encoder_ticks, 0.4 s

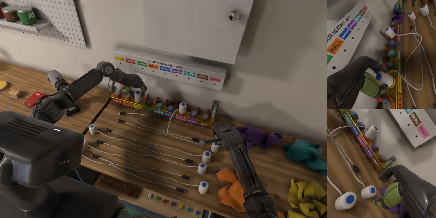R joints 66 67 -66 97 66 -47 7, 572 -348 84, 21 -9 -97, 90 40 16, 51, tips 15 14 124, 24 80 125, 6 80 125, -10 40 66, -21 39 59. L joints 79 21 -62 52 89 -61 -41, 678 90 126, 18 -7 -98, -46 88 -14, 27, tips 14 -25 124, 24 -67 125, 5 -66 125, -10 -42 56, -22 -41 51. Torso joints 426. Base. Camera -60 -299 875, 66 22 -72, 33 -94 1
2794,2810,1294,3150,2802,1515,2129,51,15,14,124,24,80,125,6,80,125,-10,40,66,-21,39,59,2943,2283,1345,2642,3057,1350,1577,27,14,-25,124,24,-67,125,5,-66,125,-10,-42,56,-22,-41,51,426,0,0,2048

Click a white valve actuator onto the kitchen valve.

2795,2803,1293,3140,2805,1514,2123,51,15,13,125,24,80,125,6,80,125,-10,40,65,-21,40,59,2920,2274,1344,2624,3053,1366,1557,12,18,-55,113,22,-52,121,5,-52,119,-10,-42,57,-21,-41,51,426,0,0,2048
